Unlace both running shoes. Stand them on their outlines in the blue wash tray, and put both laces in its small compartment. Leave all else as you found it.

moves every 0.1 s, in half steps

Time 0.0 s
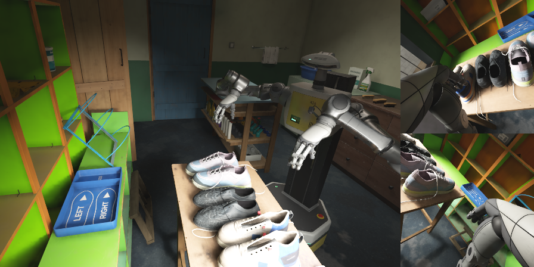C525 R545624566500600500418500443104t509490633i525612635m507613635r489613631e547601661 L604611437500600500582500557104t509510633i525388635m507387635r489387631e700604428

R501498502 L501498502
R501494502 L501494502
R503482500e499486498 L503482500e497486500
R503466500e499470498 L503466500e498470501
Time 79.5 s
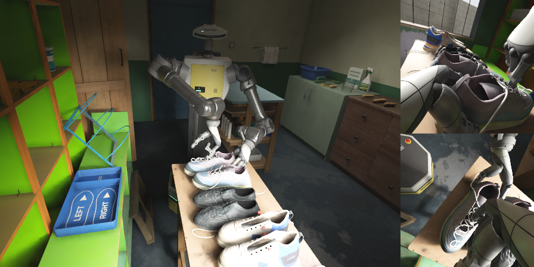C525 R509636488435574484574567507059t510500634i516603636m507547580r489543571e458548532 L541657492423563490488502599066t512493634i528411635m509410635r490407631e615648600

R504488499495504539500 Lt505450488
R503490500495502539500i501498500 Lt505450488
R502492499495502539500i501496500 Lt505450488
R502492499494502538500 Lt505450488
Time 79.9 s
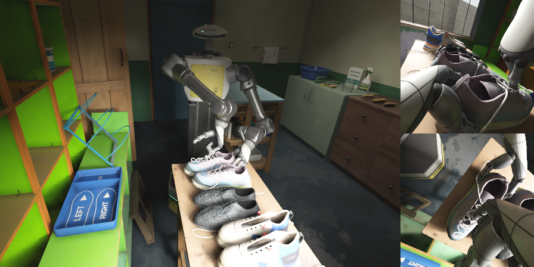C525 R508633488417553484554584502061t510500634i516607634m507547580r489543571e474547534 L541657492423563490488502599066t512493634i528411635m509410635r490407631e615648600

R497490500496502534500i501492501 Lt505450488
R489488499495500526500 Lt505450488
R476486496496500518500i501490502 Lt505450488
R462482494499500511500i501487503 Lt505450488
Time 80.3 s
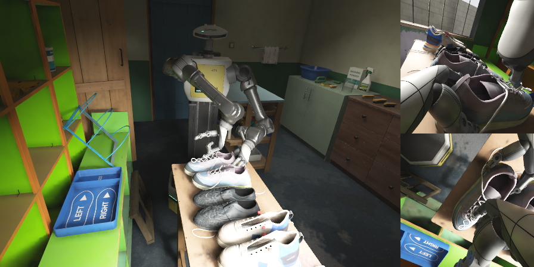C525 R507630488409537483537593499063t510500634i516611632m507547580r489543571e483548536 L541657492423563490488502599066t512493634i528411635m509410635r490407631e615648600

R451476492i501483504 Lt505450488
R440474491501500502500i502477505 Lt505450488
R436474489502500499500i503472506 Lt505450488
R441480490502500496500i502472505 Lt505450488
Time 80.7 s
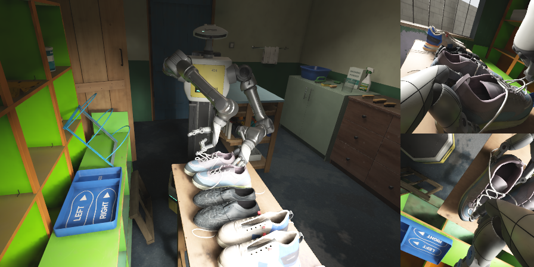C525 R498625487409537483538593499059t510500634i517603635m507547580r489543571e475542535 L541657492423563490488502599066t512493634i528411635m509410635r490407631e615648600

R464486493i501481502 Lt505450488
R485494497i500487501 Lt505450488
Ri500494500e501496502 Lt505450488
Ri500501500 Lt505450488
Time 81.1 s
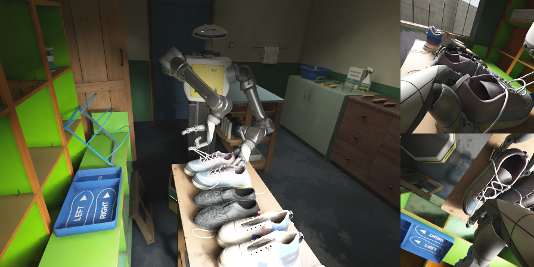C525 R493623486409538483539592499052t510500634i517588637m507547580r489543571e471539535 L541657492423563490488502599066t512493634i528411635m509410635r490407631e615648600

R500500497500500500500i500504500 Lt505450488
Ri500506500 Lt505450488
Ri499507500 Lt505450488
R502502499i499507499 Lt505450488
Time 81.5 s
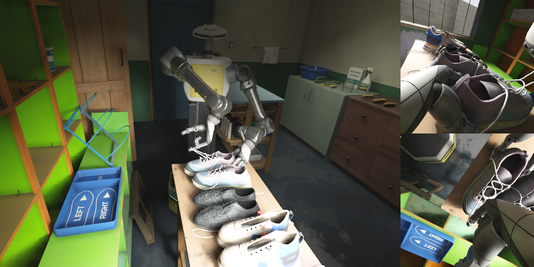C525 R493623486409538483539592499055t510500634i517595637m507547580r489543571e471539535 L541657492423563490488502599066t512493634i528411635m509410635r490407631e615648600

R499500496500500497500i499506499 Lt505450488
R494500492502500496500i500505499 Lt505450488
R491500492502500496500 Lt505450488
R493500491 Lt505450488
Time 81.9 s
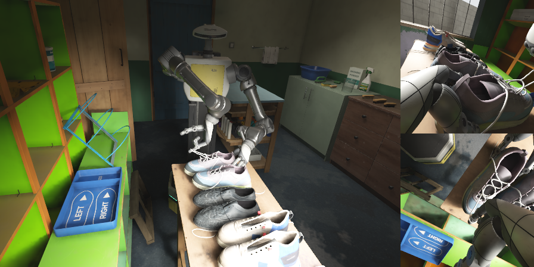C525 R491623485410540483541591500058t510500634i516602636m507547580r489543571e469539535 L541657492423563490488502599066t512493634i528411635m509410635r490407631e615648600

R494498492500500497500 Lt505450488
R493498491502500496500 Lt505450488
R493500491502500496500 Lt505450488
R493500491500500497500 Lt505450488
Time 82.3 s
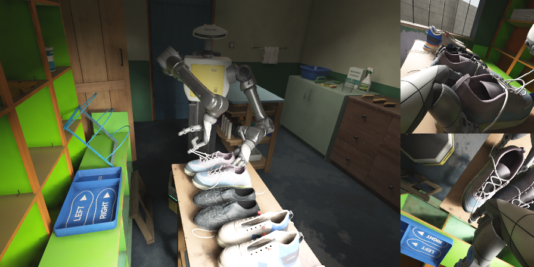C525 R490623483411543484543590501060t510500634i516604635m507547580r489543571e466539534 L541657492423563490488502599066t512493634i528411635m509410635r490407631e615648600

R493500491500500497500i500497500 Lt505450488
R493498491500500497500 Lt505450488
R491498489500500497500i500496500 Lt505450488
R491498489 Lt505450488
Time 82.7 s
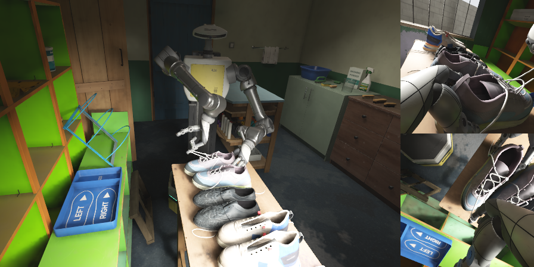C525 R488622482412545484546589501059t510500634i516604635m507547580r489543571e464539534 L541657492423563490488502599066t512493634i528411635m509410635r490407631e615648600

R491500489500500497500i500496501 Lt505450488
R493498491 Lt505450488
R491498489i500495501 Lt505450488
R491498489500500500500 Lt505450488
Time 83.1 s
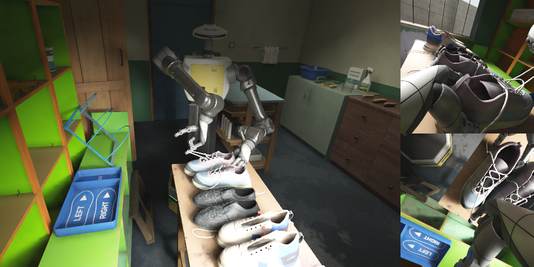C525 R486622480413547484547588501059t510500634i516603635m507547580r489543571e462539534 L541657492423563490488502599066t512493634i528411635m509410635r490407631e615648600

R493498488i500495501 Lt505450488
R494498489i500495501 Lt505450488
R494500489500500500500 Lt505450488
R493500488 Lt505450488
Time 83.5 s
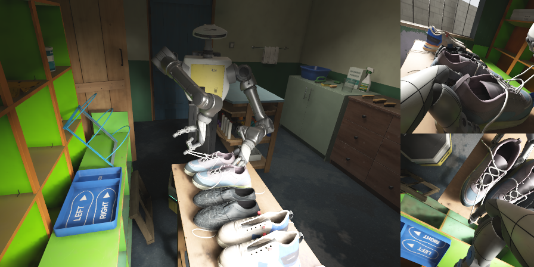C525 R485622478413547484548588501058t510500634i516601635m507547580r489543571e461540534 L541657492423563490488502599066t512493634i528411635m509410635r490407631e615648600

R493498488 Lt505450488
R494498489500500500500 Lt505450488
R494498489 Lt505450488
R494500489i499497501 Lt505450488
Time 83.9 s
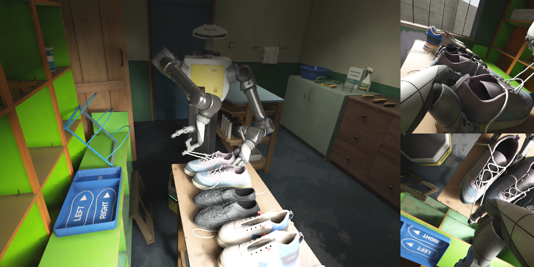C525 R483621476414548484548588501058t510500634i516601635m507547580r489543571e461541534 L541657492423563490488502599066t512493634i528411635m509410635r490407631e615648600

R494500489500500500500 Lt505450488
R494500489i499497501 Lt505450488
R493498488 Lt505450488
R493498488500500500500i500496500 Lt505450488
